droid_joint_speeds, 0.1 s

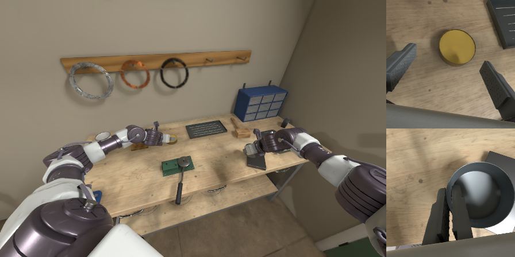R joints 82 8 -94 52 -46 0 -95, 723 33 81, 38 43 -82, 74 -67 0, 7. L joints 26 67 -32 97 -38 -42 -78, 592 508 73, 69 25 -68, 36 -93 2, 104. Torso joints 738. Camera 132 45 642, 69 39 -61, 49 -87 0

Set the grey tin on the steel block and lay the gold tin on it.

[-0.14, -0.19, -0.12, -0.80, 0.23, 0.29, -0.16, 1.00, 0.13, -0.25, -0.10, -0.37, 0.20, 0.05, -0.33, 0.00, 0.000]
